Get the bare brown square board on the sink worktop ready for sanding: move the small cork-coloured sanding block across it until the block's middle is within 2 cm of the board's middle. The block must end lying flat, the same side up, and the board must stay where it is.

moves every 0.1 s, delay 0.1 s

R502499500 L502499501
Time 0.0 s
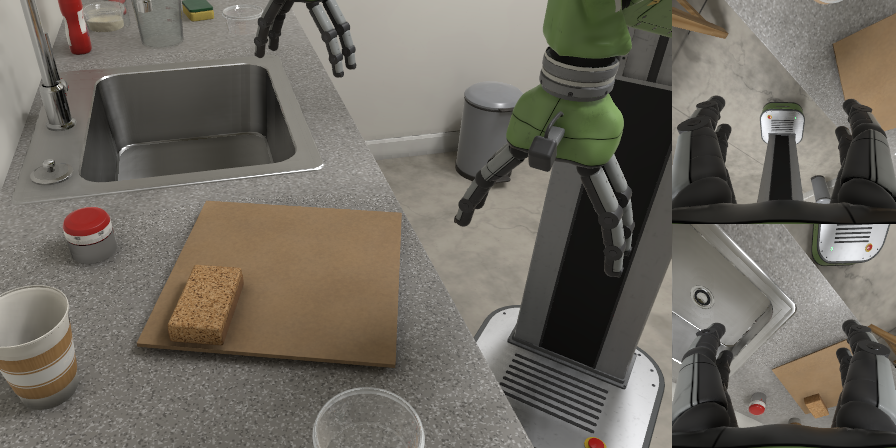C536 R487595492500600500585500447126t518426647i518574647m482574647r482426647e556560513 L550595377500600500415500553126t518574647i518426647m482426647r482574647e610548424

R500498493499499501500t500506500i500494500m500494500r500506500
R497497482498498501500t500512500i500489500m500489500r500511500
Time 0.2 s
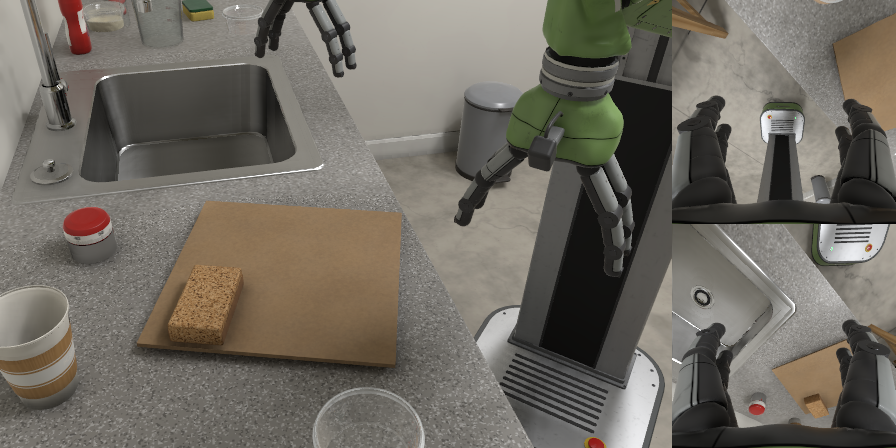C536 R486595490500600499585500448126t518427647i518573647m482573647r482427647e555560512 L550595377500600500415500553126t518574647i518426647m482426647r482574647e610547424

R493496470497496502500i500489500m500489500r500511500
R491496459496494503500t500509499i500489499m500489499r500511499
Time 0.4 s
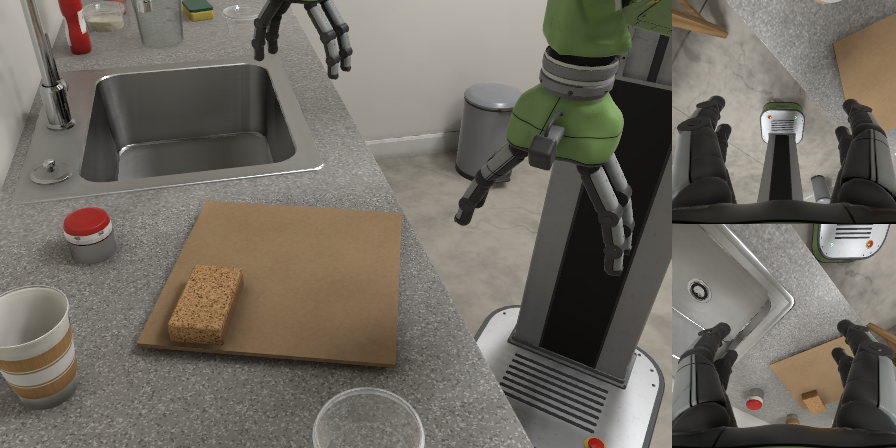C536 R484594482498600497587500451109t518438647i518563647m482563647r482437647e553561510 L550595377500600500415500553126t518574647i518426647m482426647r482574647e610547424

R489495453495493503500t500506500i500489500m500489500r500511500e482500482
R489494451495493503500t500505500i500490500m500490500r500510500e483493481
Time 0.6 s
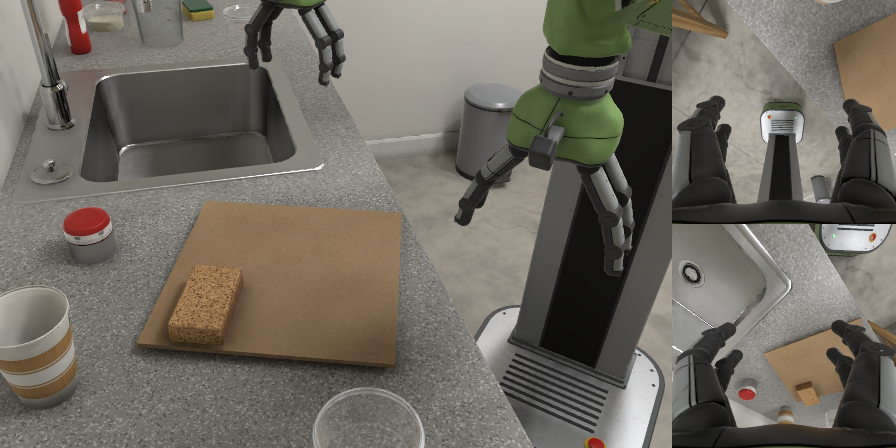C536 R481594471497600494590500456099t518441647i518556647m482556647r482444647e549561506 L550595377500600500415500553126t518574647i518426647m482426647r482574647e610547424

R489493451494494504500t500506500i500495500m500495500r500505500e485493480
R490493451494494504500t500506500i500497500m500497500r500503500
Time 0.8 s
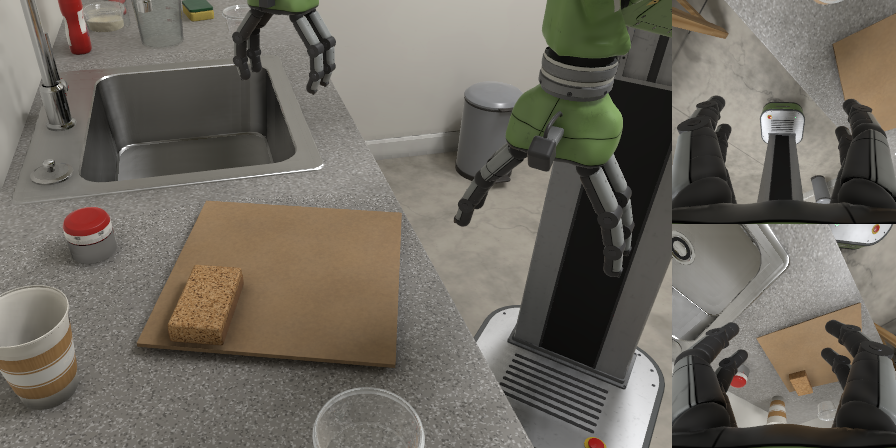C536 R478593461496599490592500460092t518445647i518552647m482552647r482447647e546559502 L550595377500600500415500553126t518574647i518426647m482426647r482574647e610547424

R490494451494493504500t500504501i500487500m500487500r500513500
R489494452494493504500t500498500i500499500m500499500r500501500
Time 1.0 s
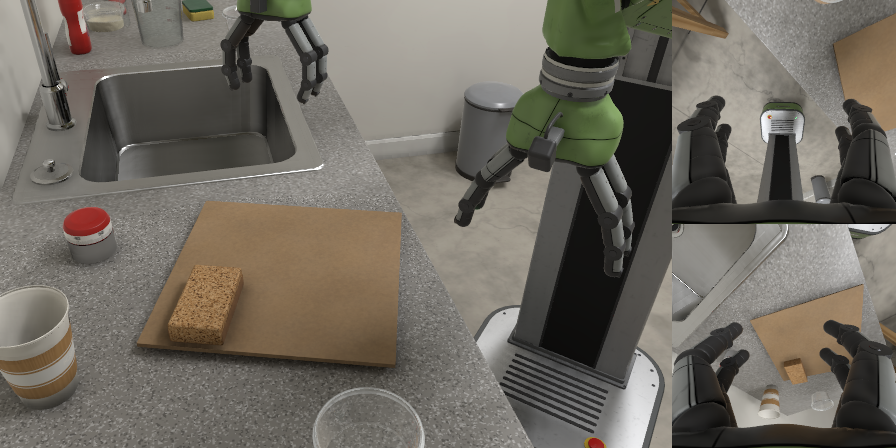C536 R476592450494599486594501465084t518447647i518547647m482547647r482453647e542558497 L551595377500600500415500553126t518574647i518426647m482426647r482574647e610548424

R488494452494494504500t500501500i500499500m500499500r500501500
R489493451494494504500i500506500m500506500r500494500
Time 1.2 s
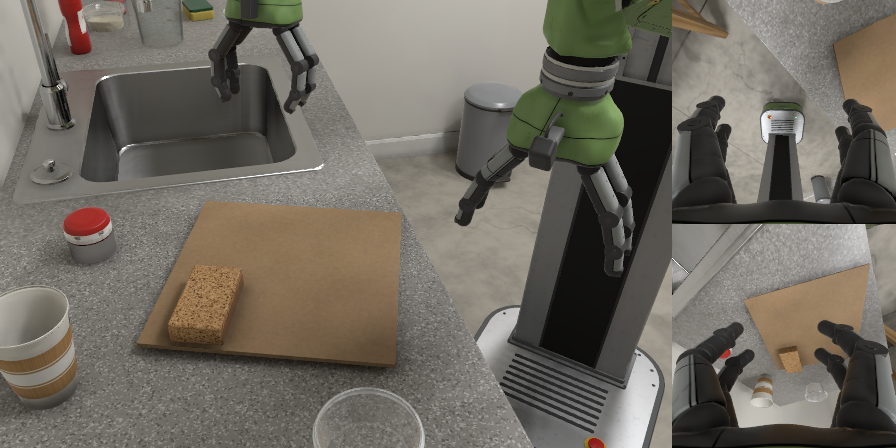C536 R474591442493598484595501468086t518446647i518548647m482548647r482452647e538558492 L550595377500600500415500553126t518574647i518426647m482426647r482574647e610548424

R489493451494493504500
R489494452494493504500
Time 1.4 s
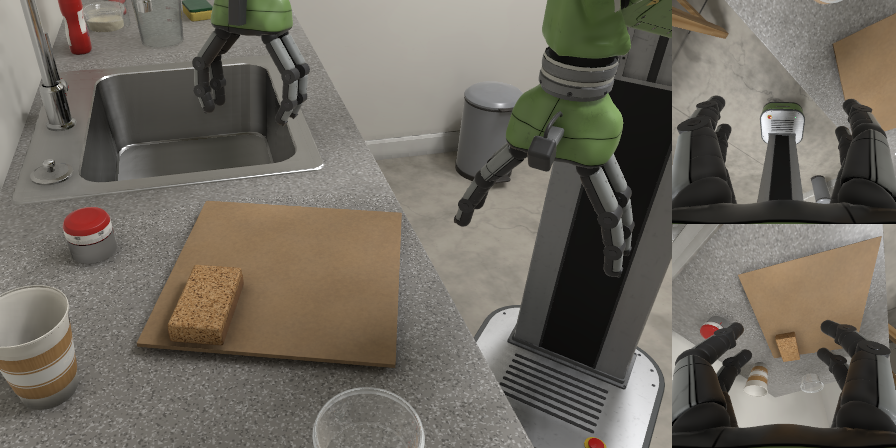C536 R471590431492598480596502473087t518448647i518551647m482551647r482449647e535556486 L550595377500600500415500553126t518574647i518426647m482426647r482574647e610548424

R489494452493493504500
R489494452493494504500
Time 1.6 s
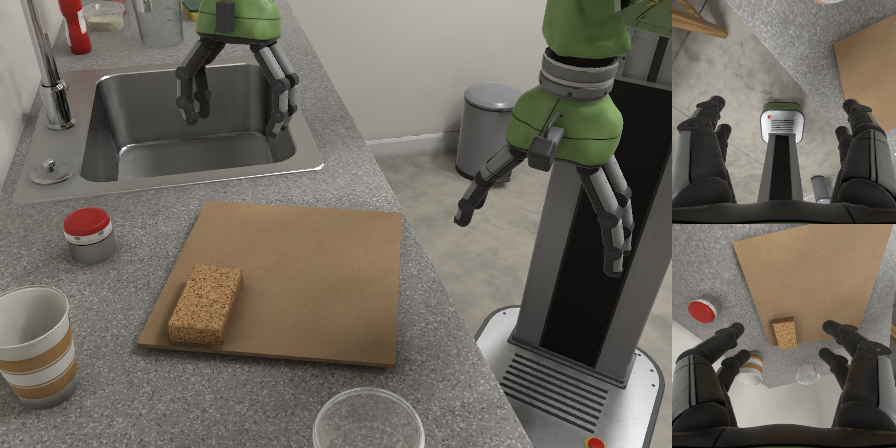C536 R468589420492597476598503478087t518448647i518551647m482551647r482449647e531553481 L550595377500600500415500553126t518574647i518426647m482426647r482574647e610548425

R490494455494494504500
R492494461495495504500
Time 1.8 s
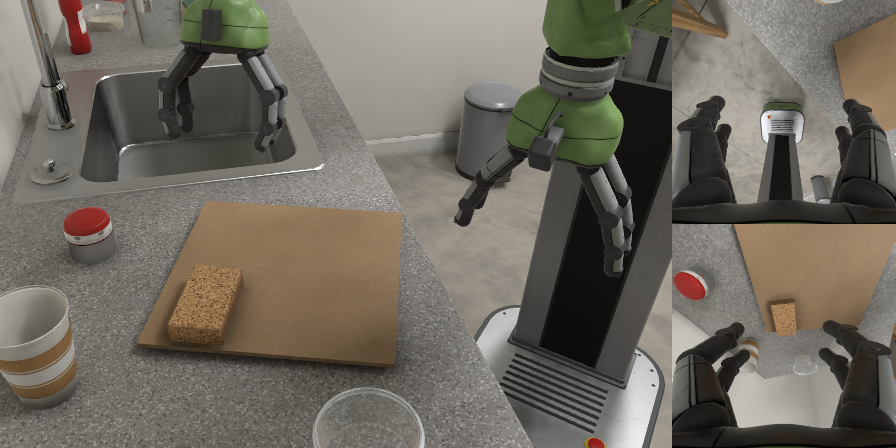C536 R465588408491595471599504483087t518448647i518551647m482551647r482449647e529549476 L550595377500600500415500553126t518574647i518426647m482426647r482574647e610548425

R494495470496496503500
R496496478496497502500
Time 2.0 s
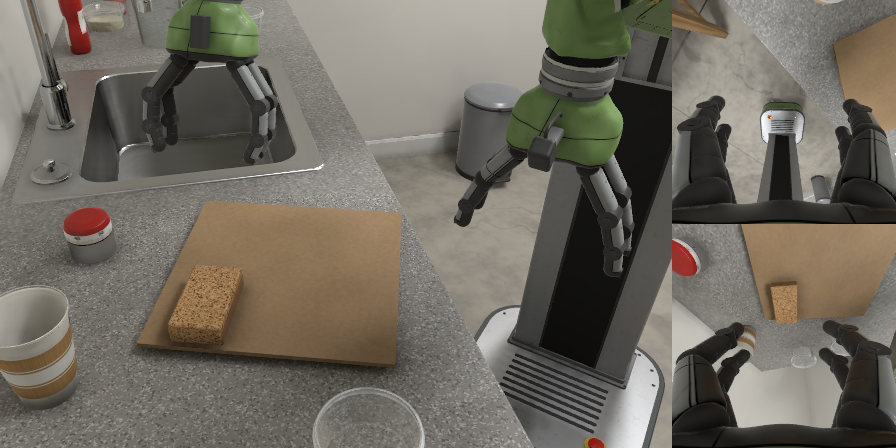C536 R464587403490595469599505485087t518448647i518551647m482551647r482449647e527546472 L550595377500600500415500553126t518574647i518426647m482426647r482574647e610548425

R498497488497498502500
R500498496 L502499501
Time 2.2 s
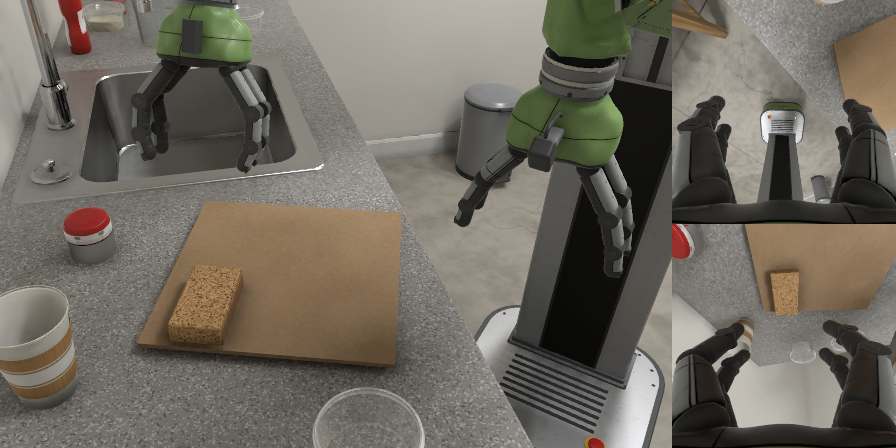C536 R463587400490594467599506487087t518448647i518551647m482551647r482449647e526544471 L550595377500600500415500553126t518574647i518426647m482426647r482574647e610548425

hold
hold
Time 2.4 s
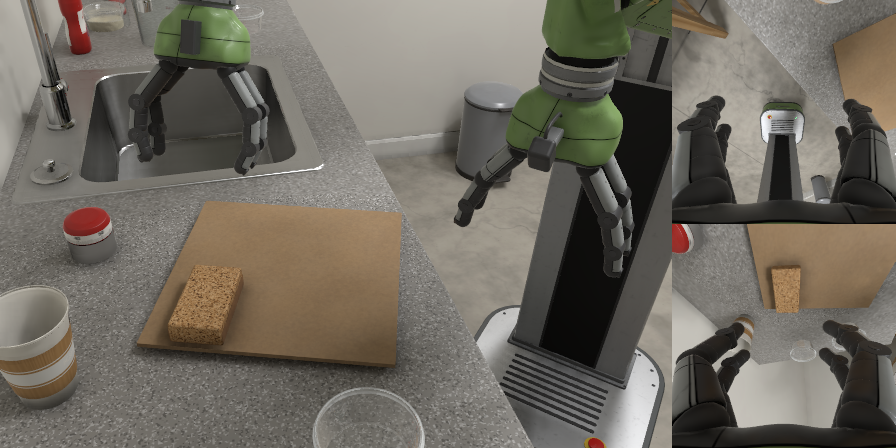C536 R463587399490594467599506487087t518448647i518551647m482551647r482449647e526544471 L550595377500600500415500553126t518574647i518426647m482426647r482574647e610548424

hold
hold
hold
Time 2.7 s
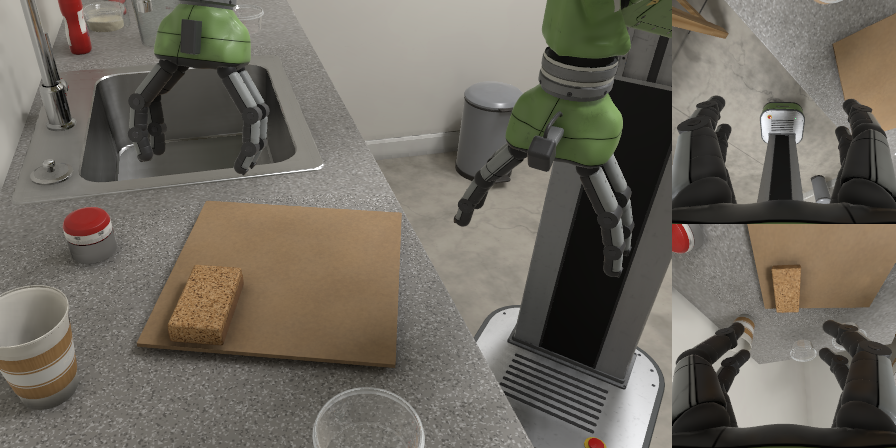C536 R463587399490594467599506487087t518448647i518551647m482551647r482449647e526544471 L550595377500600500415500553126t518574647i518426647m482426647r482574647e610548424

R503498501
R503497502
hold
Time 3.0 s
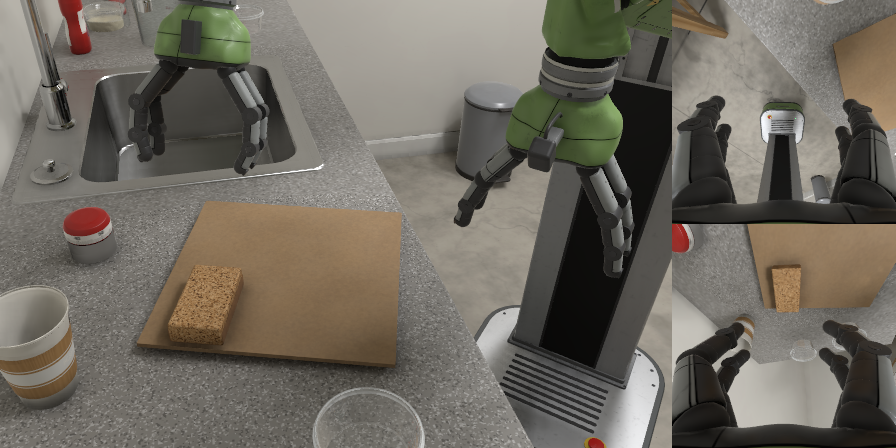C536 R463586400489594467599507487087t518448647i518551647m482551647r482449647e526544471 L550595377500600500415500553126t518574647i518426647m482426647r482574647e610548424

hold
hold
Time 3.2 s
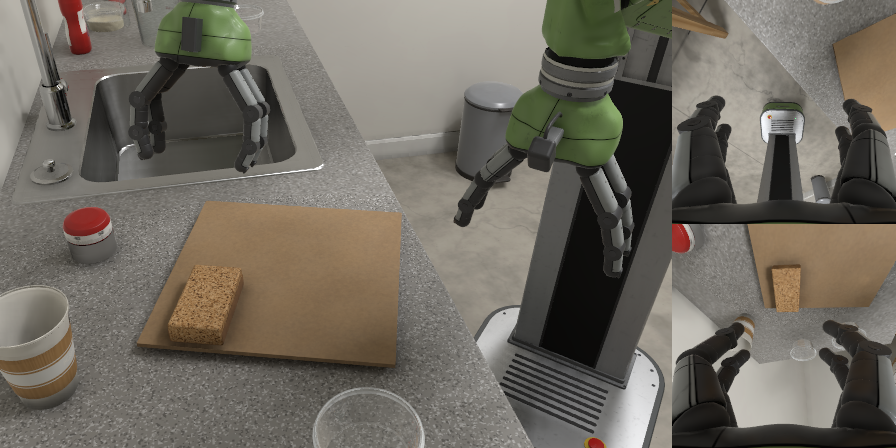C536 R463586400489594467599507487087t518448647i518551647m482551647r482449647e526544471 L550595377500600500415500553126t518574647i518426647m482426647r482574647e610548424

hold
R502503501e499502498 L502503501e499503498
R502509501e499509498 L502509501e499509498
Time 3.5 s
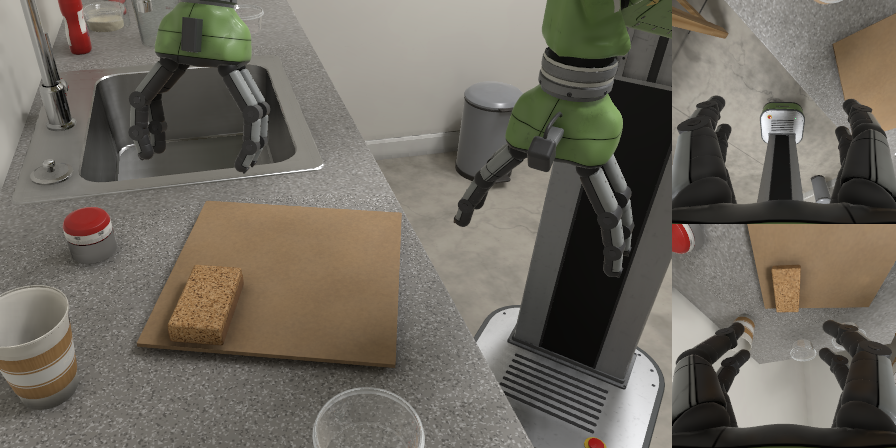C536 R463587400489594467599507487087t518448647i518551647m482551647r482449647e526545471 L550596377500600500415500553126t518574647i518426647m482426647r482574647e610548424

R502516501e499516498 L502516501e499516498
R502521500e499520498 L502522500e499521498
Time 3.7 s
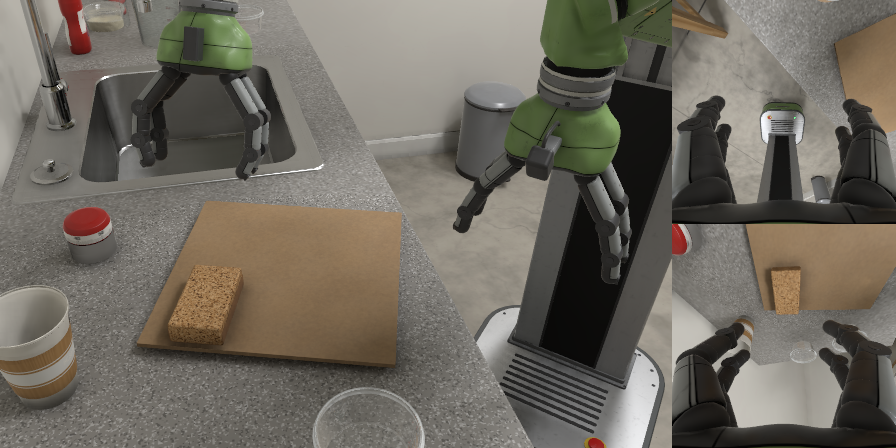C536 R463591400489594467599507487087t518448647i518551647m482551647r482449647e526549471 L550599377500600500415500553126t518574647i518426647m482426647r482574647e610552424

R502527500e500523499 L502527500e499525499
R502527500e500523499 L502527501e499525499
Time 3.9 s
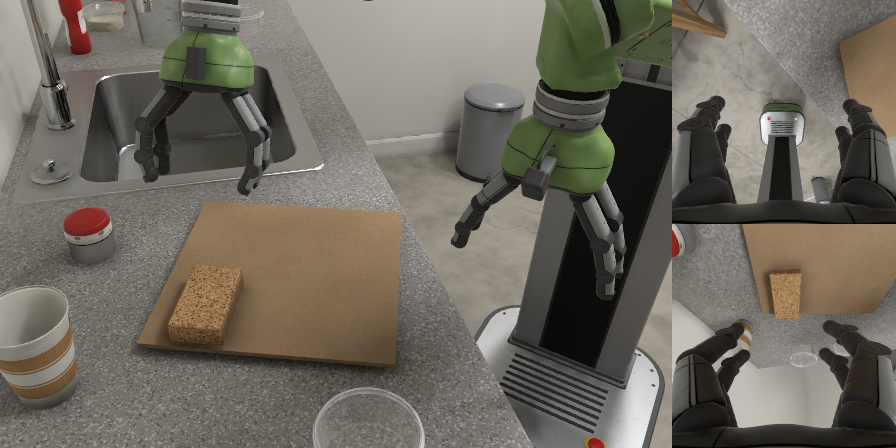C536 R463597400489594467599507487087t518448647i518551647m482551647r482449647e526554471 L550605377500600500415500553126t518574647i518426647m482426647r482574647e610557424

R502523501e499522499 L502523501e499522499
R503520501e499521499 L502521501e499521499
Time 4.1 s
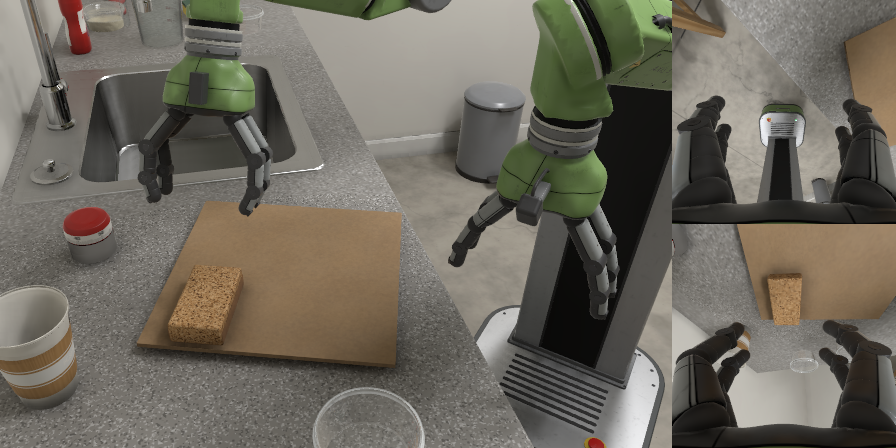C536 R463602399490594467599506487087t518448647i518551647m482551647r482449647e527559471 L550611377500600500415500553126t518574647i518426647m482426647r482574647e610563425

R502520502e499520499 L503521501e499521498
R502520501e499519499 L503520501e499521499
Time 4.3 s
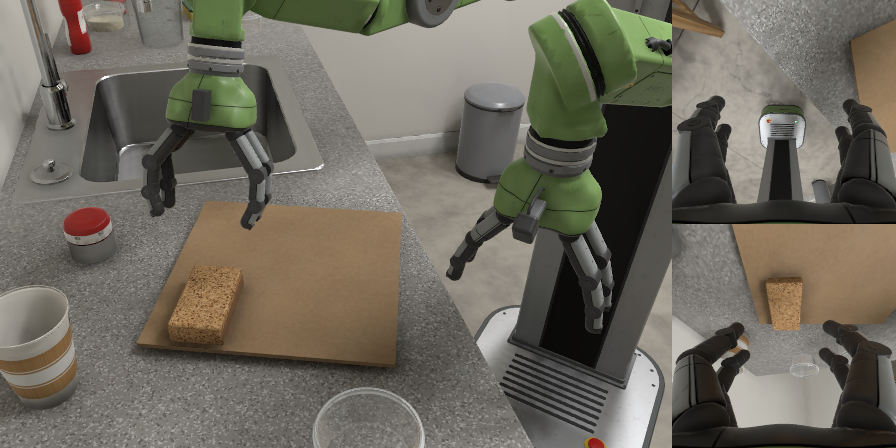C536 R463607400489594467599507487087t518448647i518551647m482551647r482449647e527564471 L550616377500600500415500553126t518574647i518426647m482426647r482574647e610568425

R502520501e499519498 L502520501e499520498
R502520501e499520498 L502520501e499520498
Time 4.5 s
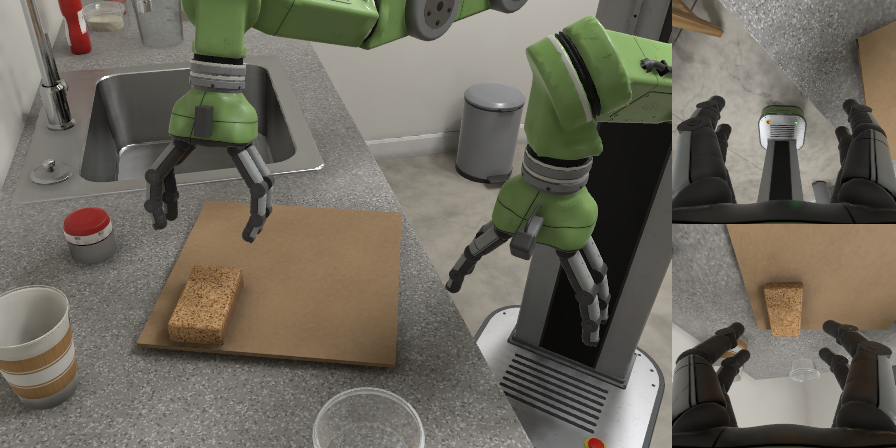C536 R463612400489594467599507487087t518448647i518551647m482551647r482449647e527569471 L550620377500600500415500553126t518574647i518426647m482426647r482574647e610572425

R502520501e499520499 L502520501e499520498
R502516501e499517498 L502516500e499518498
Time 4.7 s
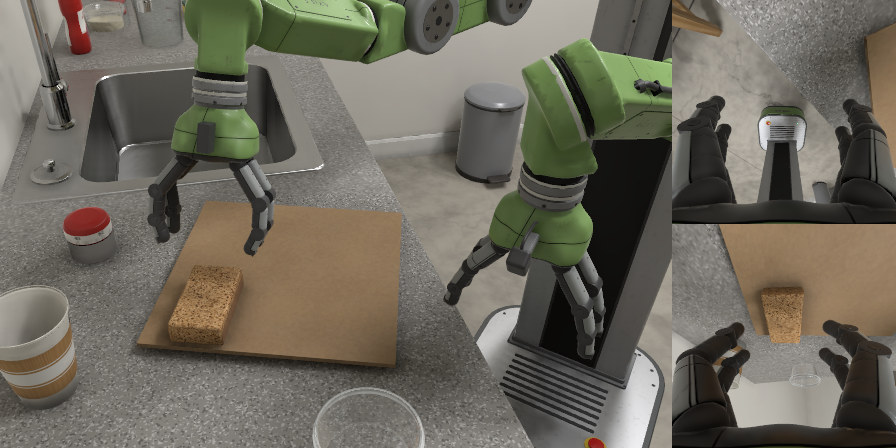C536 R463616400489594467599507487087t518448647i518551647m482551647r482449647e527574471 L550625377500600500415500553126t518574647i518426647m482426647r482574647e610577425

R502509501e499512498 L502510501e498512498
R502502501 L502503501
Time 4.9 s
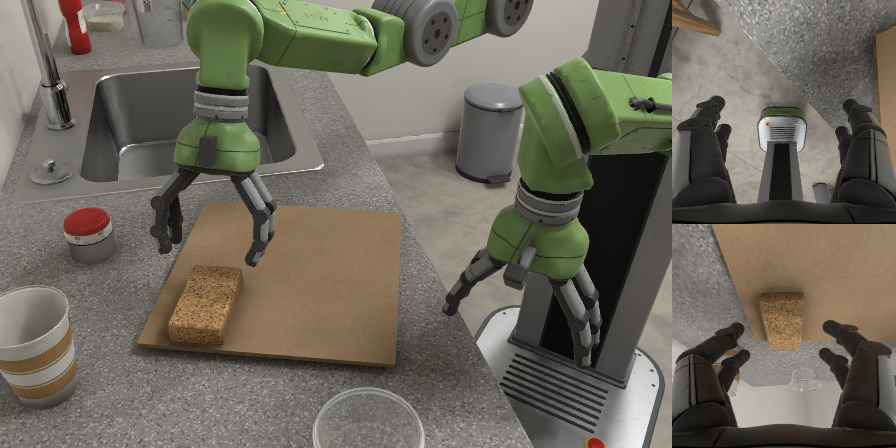C536 R463619400489594467599507487087t518448647i518551647m482551647r482449647e526577471 L550628377500600500415500552126t518574647i518426647m482426647r482574647e610580424

hold
hold
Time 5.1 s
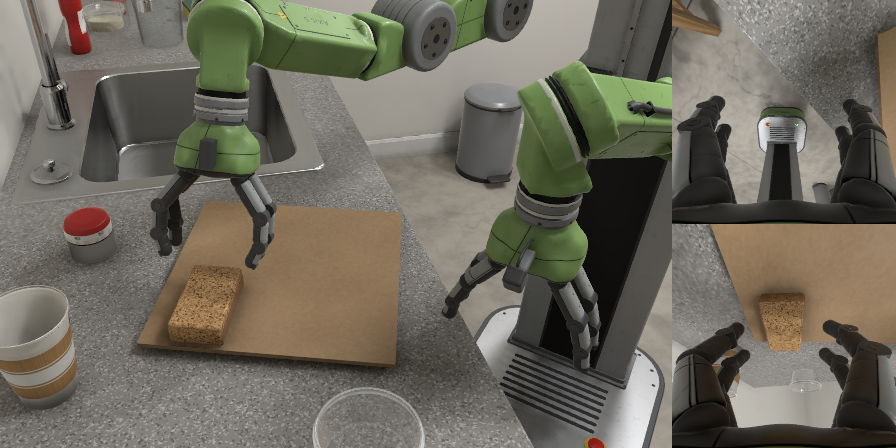C536 R463619400489594467599507487087t518448647i518551647m482551647r482449647e526577471 L550627377500600500415500552126t518574647i518426647m482426647r482574647e610580424

hold
hold
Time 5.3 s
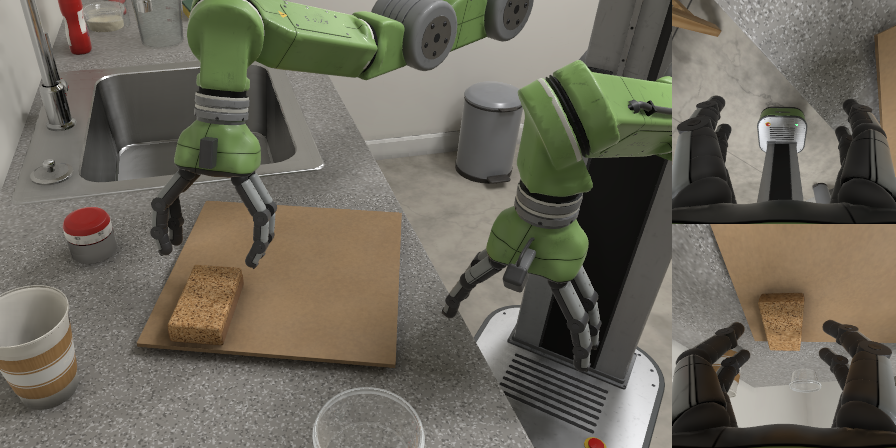C536 R463619400489594467599507487087t518448647i518551647m482551647r482449647e526577471 L550628377500600500415500553126t518574647i518426647m482426647r482574647e610580424

R500506498
R499512496
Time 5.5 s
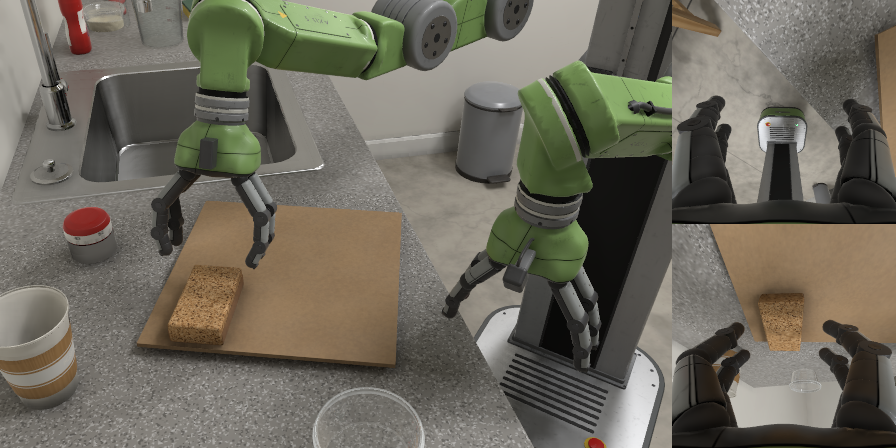C536 R463620399490594467599507487087t518448647i518551647m482551647r482449647e526577471 L550628377500600500415500553126t518574647i518426647m482426647r482574647e610580424

R499517495500501500500
R499519494
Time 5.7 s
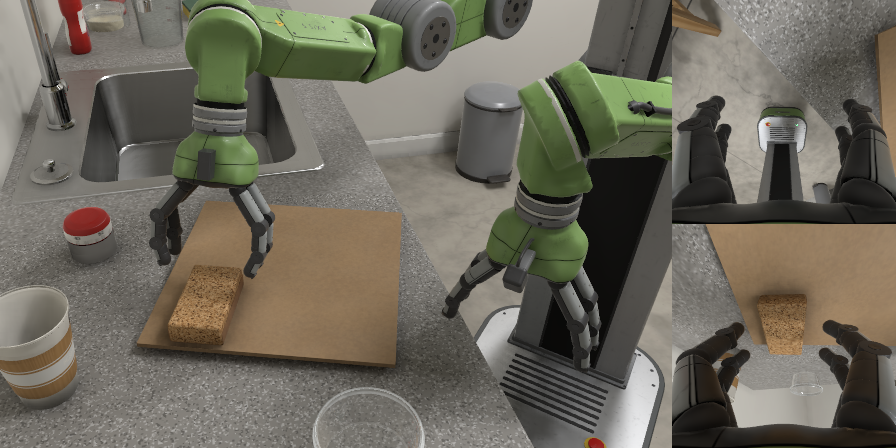C536 R462625398490594467599506486087t518448647i518551647m482551647r482449647e526577470 L550628377500600500415500553126t518574647i518426647m482426647r482574647e610580424

R499518495
R500515496
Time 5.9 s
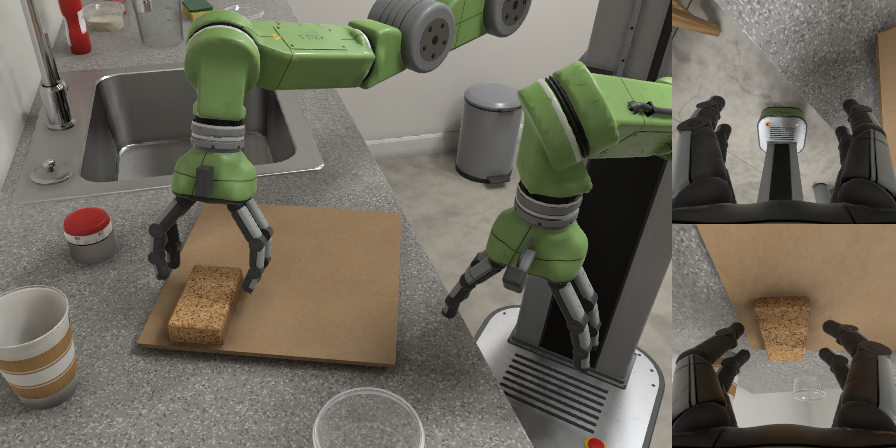C536 R462628397490594467599506486087t518448647i518551647m482551647r482449647e525577469 L550628377500600500415500553126t518574647i518426647m482426647r482574647e610580424

R500510497
R501507498
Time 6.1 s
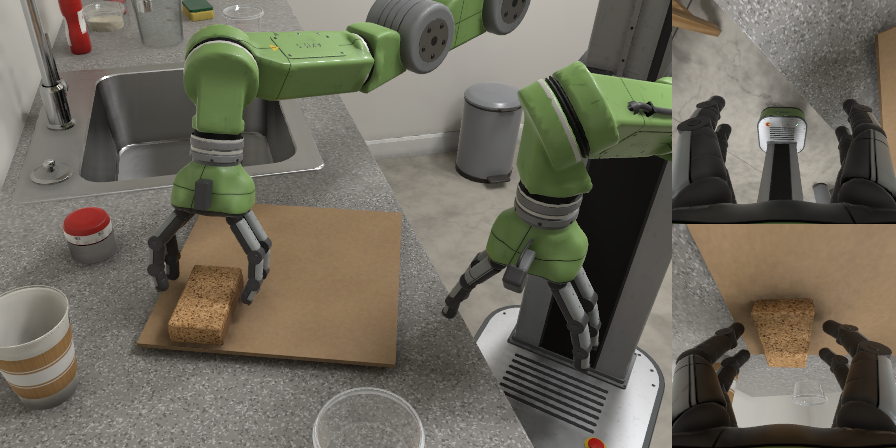C536 R461631396490594467599506486087t518448647i518551647m482551647r482449647e525577469 L550628377500600500415500553126t518574647i518426647m482426647r482574647e610580425

hold
R502501501
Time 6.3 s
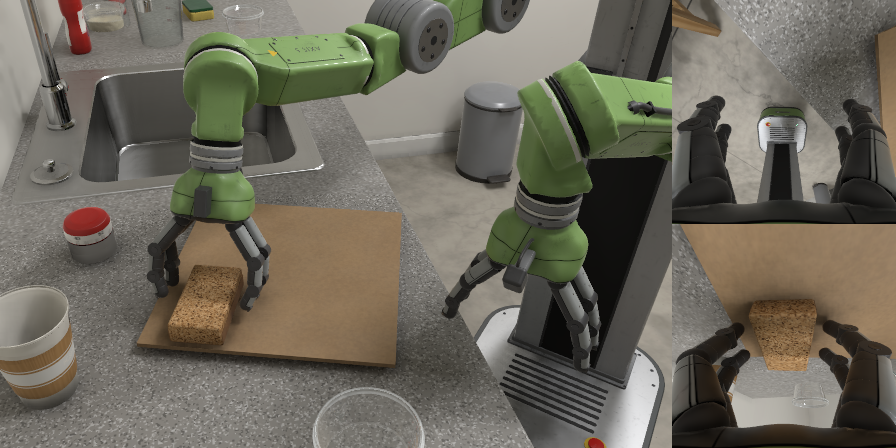C536 R461632395490594467599506486087t518448647i518551647m482551647r482449647e525577469 L550628377500600500415500553126t518574647i518426647m482426647r482574647e610580425

hold
hold
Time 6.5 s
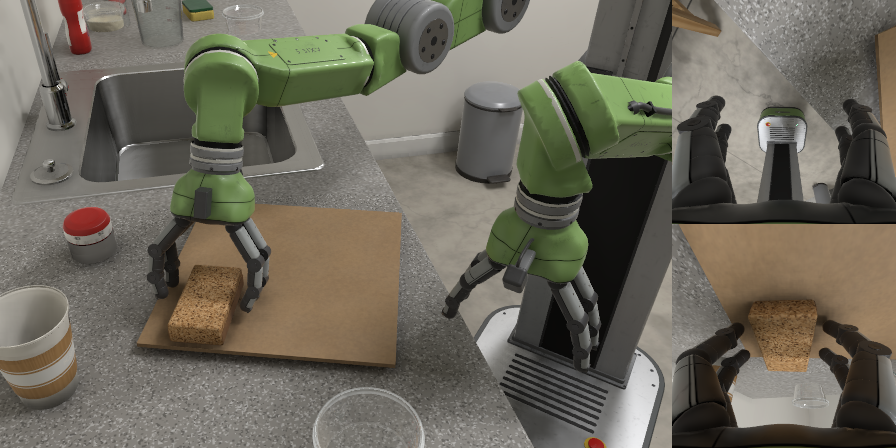C536 R461632395489594467599506486087t518448647i518551647m482551647r482449647e525577469 L550628377500600500415500553126t518574647i518426647m482426647r482574647e610580424

Rt500506500i500498500m500498500r500502500
Rt500511500i500493500m500493500r500507500
Rt500514500i500489500m500489500r500511500
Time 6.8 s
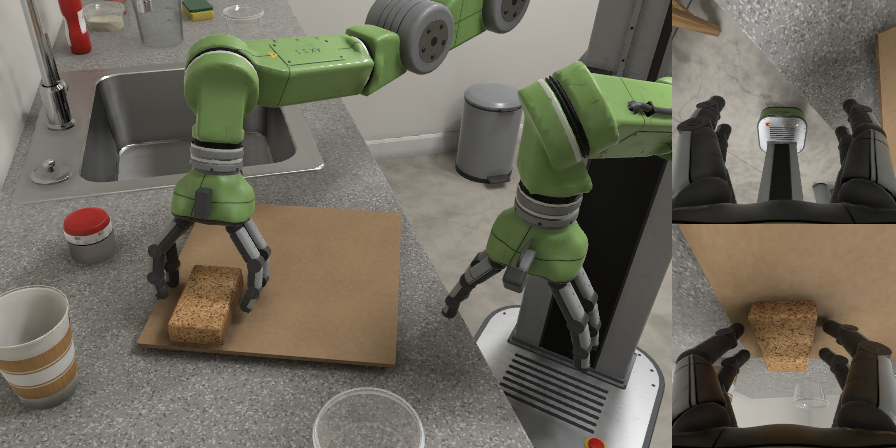C536 R461632395489594467599506486084t518451647i518551647m482551647r482449647e525577469 L550628377500600500415500553126t518574647i518426647m482426647r482574647e610580424

Rt500509500i500489500m500489500r500511500
Ri500489500m500489500r500511500
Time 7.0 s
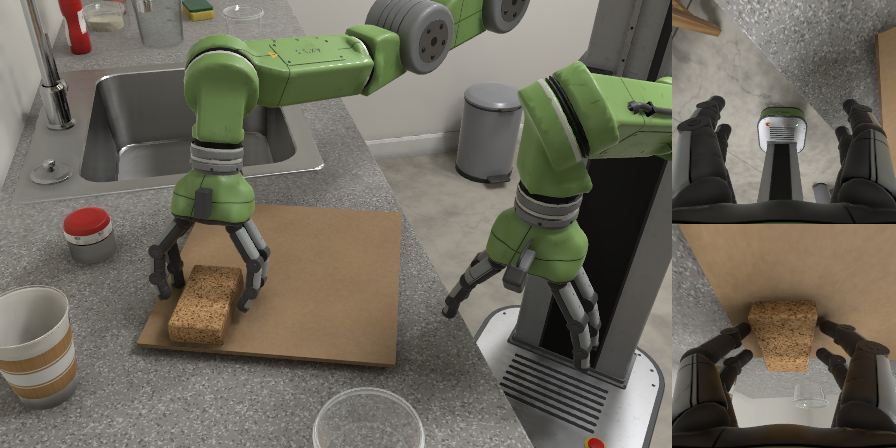C536 R461632395489594467599506486068t518460647i518544647m482544647r482456647e525577469 L550628377500600500415500553126t518574647i518426647m482426647r482574647e610580424

Rt500503500i500495500m500495500r500505500
Rt500503500i500495500m500495500r500505500
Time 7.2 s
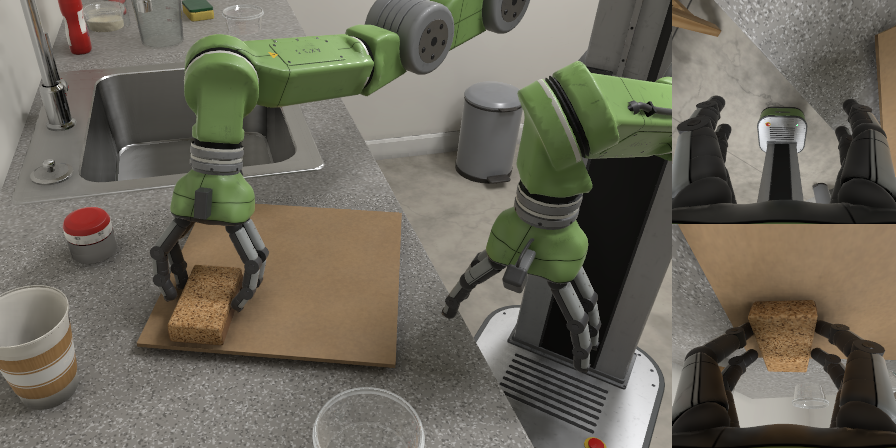C536 R461632395489594467599506486061t518462647i518539647m482539647r482462647e525577469 L550628377500600500415500553126t518574647i518426647m482426647r482574647e610580424

Rt500505499i500494499m500494499r500506499
Rt500510498i500486497m500485497r500514497
Rt500515496i500479495m500479495r500521495
R503498502t500514497
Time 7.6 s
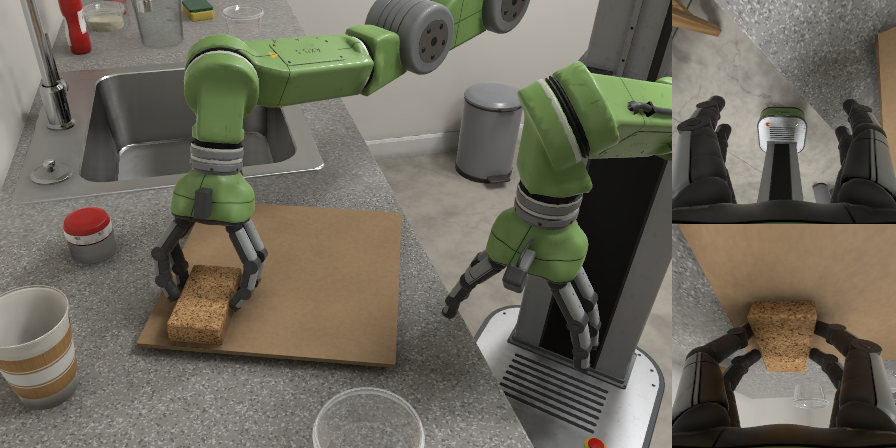C536 R461632395489594467599506486058t518463647i518537647m482537647r482464646e525577469 L550628377500600500415500553126t518574647i518426647m482426647r482574647e610580424

R506498505i500481496r500519496
R511498509t500512498i500482497m500482497r500517497
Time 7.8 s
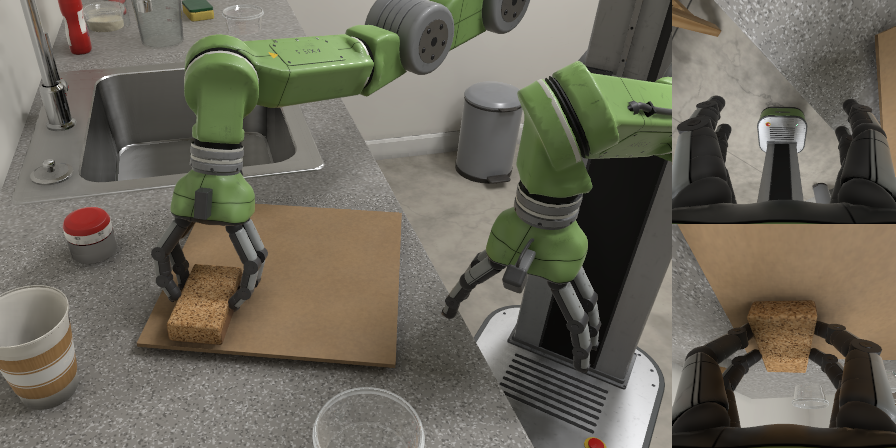C536 R461632396489594467599506486057t518464646i518537646m482537646r482464646e526579469 L550628377500600500415500553126t518574647i518426647m482426647r482574647e610580424

R518498515t500511498i500483497m500483497r500516497
R524499520
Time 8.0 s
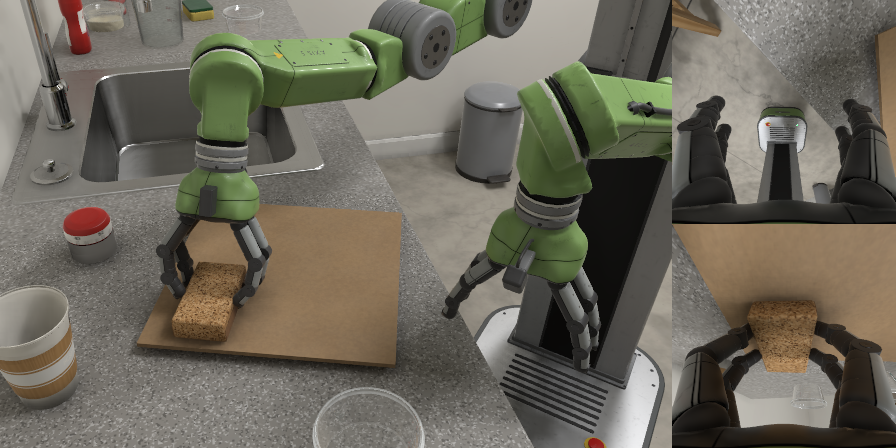C536 R464632398489594467599507486057t518464646i518537646m482537646r482464646e529584472 L550628377500600500415500553126t518574647i518426647m482426647r482574647e610580424

R526499523t500510498i500484497m500484497r500515497
R526499522
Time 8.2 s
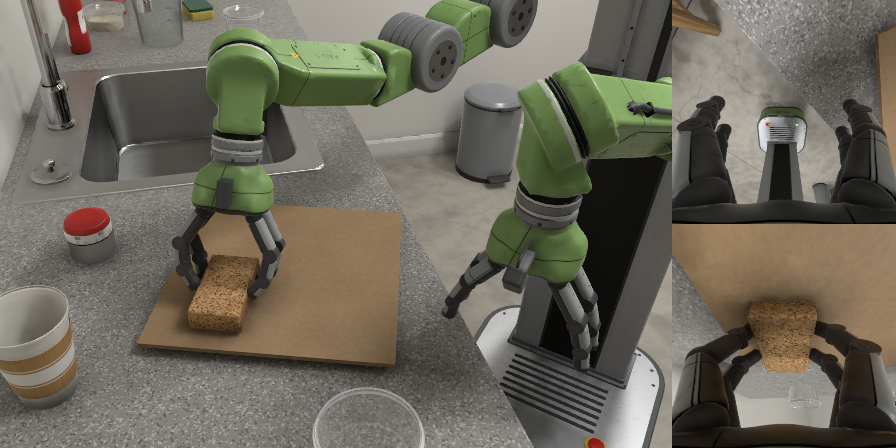C536 R469632402489594467599507486057t518464646i518537646m482537646r482464646e533591476 L550628377500600500415500553126t518574647i518426647m482426647r482574647e610580424

R525499522
R524500521t500511498
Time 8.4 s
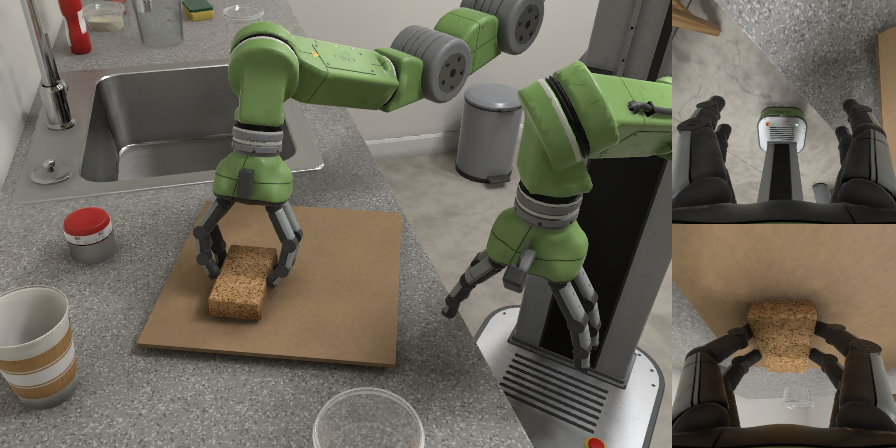C536 R474632407489593466599507486057t518464646i518537646m482537646r482464646e537595480 L550628377500600500415500553126t518574647i518426647m482426647r482574647e610580424

R522499519r500516497
R519499516m500483497
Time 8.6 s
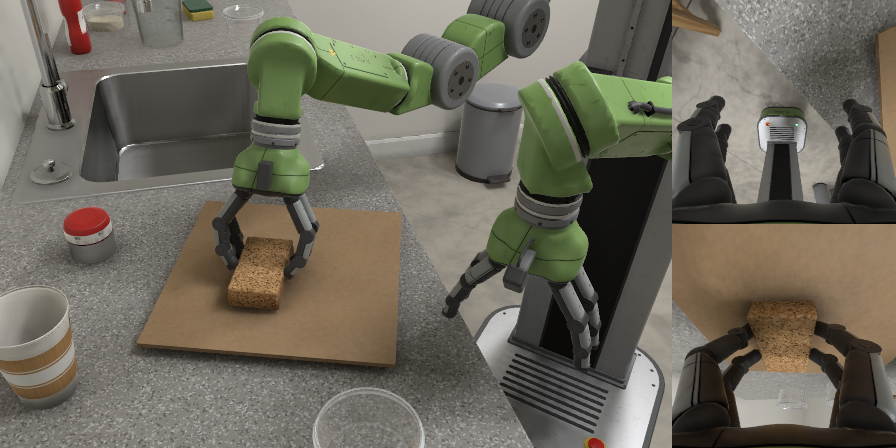C536 R479632412489593466599507486057t518464646i518537646m482537646r482464646e541599483 L550628377500600500415500553126t518574647i518426647m482426647r482574647e610580424

R514499512
R511499509
